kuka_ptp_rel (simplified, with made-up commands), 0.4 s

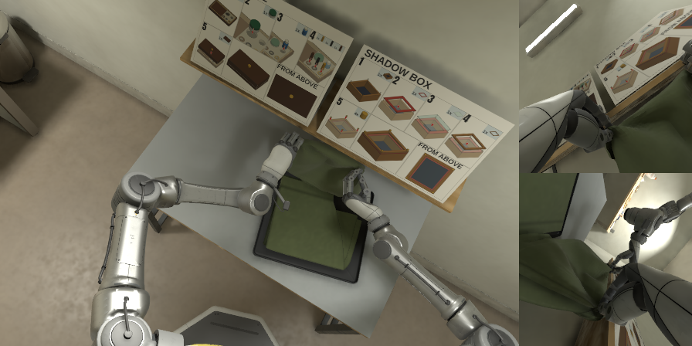R joints 36 68 -59 115 118 19 -137, 687 -246 1080, 100 4 -7, -4 100 2, 0, tips 18 49 132, 18 62 136, 5 57 134, -11 54 131. L joints 63 30 -94 84 -43 -64 126, 743 -40 1084, 81 -24 -53, -51 16 -85, 0, tips 18 -49 132, 25 -62 136, 6 -60 135, -11 -55 131. Torso joints 872. Base. Camera 166 48 2322, 34 0 -94, 21 -97 8

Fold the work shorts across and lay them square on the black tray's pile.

R: PTP_REL {A1 -8.40, A2 -7.02, A3 5.90, A4 -5.71, A5 -26.20, A6 -0.63, A7 11.73}
L: PTP_REL {A1 -1.77, A2 -2.48, A3 0.09, A4 -3.50, A5 -1.45, A6 -2.23, A7 0.90}
SET_torso({t1 1.0})
